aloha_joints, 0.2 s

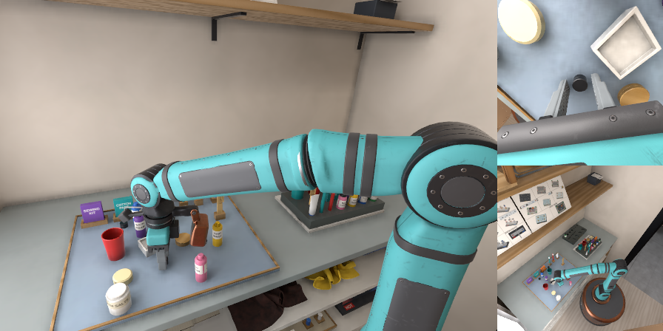R joints -41 -2 115 0 68 146, 475 359 24, 0 0 -100, 97 -26 0, 37. Camera -88 405 557, 81 -41 -42, -43 -90 5
[-0.713, -0.039, 1.999, 0.001, 1.183, 2.545, 0.33]

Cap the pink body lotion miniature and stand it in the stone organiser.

[-0.714, -0.039, 1.999, 0.001, 1.184, 2.546, 0.00]
